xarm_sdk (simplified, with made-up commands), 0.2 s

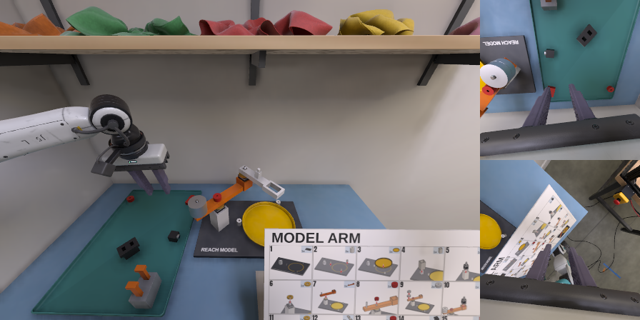R 334 -299 323, 0 0 -100, -65 -76 0, 40. L 424 386 186, 22 9 -97, -40 92 -1, 42. Base. Camera 155 29 530, 80 27 -54, 32 -95 0
right.set_servo_cartesian([334.3, -298.7, 323.2, 179.7, 0.0, -40.2])
right.set_gripper_position(268)
left.set_servo_cartesian([424.0, 386.3, 186.3, -179.7, 13.6, -156.5])
left.set_gripper_position(276)
base.move(0.0, 0.0, 0.0)

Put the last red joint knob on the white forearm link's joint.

right.set_servo_cartesian([334.3, -298.8, 323.2, 179.7, 0.0, -40.2])
left.set_servo_cartesian([433.7, 434.7, 169.5, -180.1, 11.6, -142.1])
